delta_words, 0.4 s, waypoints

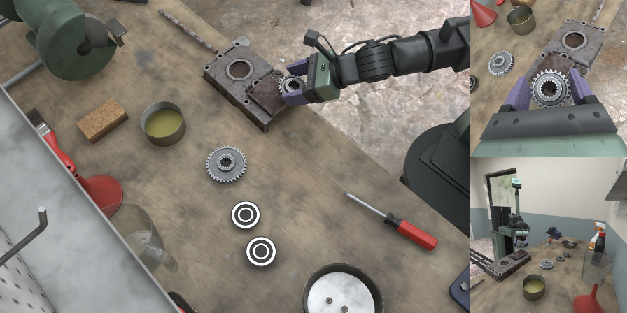R 58 817 589, -84 52 15, 17 0 98, 68. Camera 919, -8 89 45, 100 9 0

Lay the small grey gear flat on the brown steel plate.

R right 3 down 1 away 4 tipaway 0 close 10
